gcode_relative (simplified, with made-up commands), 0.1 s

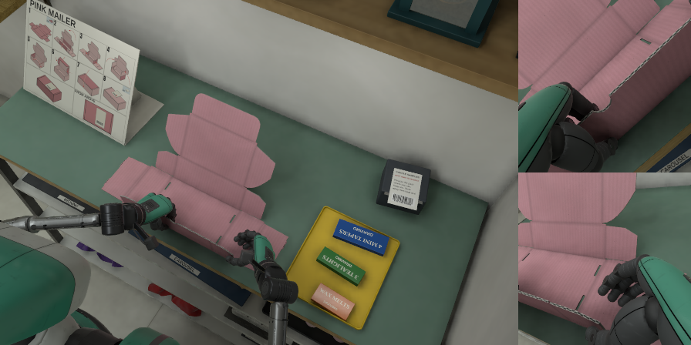R 450 -173 52, -5 74 -67, 100 1 -6, 40, tips 15 20 124, 21 75 125, 4 75 125, -12 75 122, -27 76 110. L 456 31 19, 8 -3 -100, -96 28 -8, 0, tips 17 -39 122, 19 -52 125, 7 -50 125, -12 -47 121, -28 -49 109. Base. Camera 2 -426 1208, 50 21 -84, 40 -91 1

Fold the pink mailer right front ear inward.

T1 G91 G1 X8.2 Y3.3 Z-0.6 A0.0 B0.0 C-0.3 S40.1
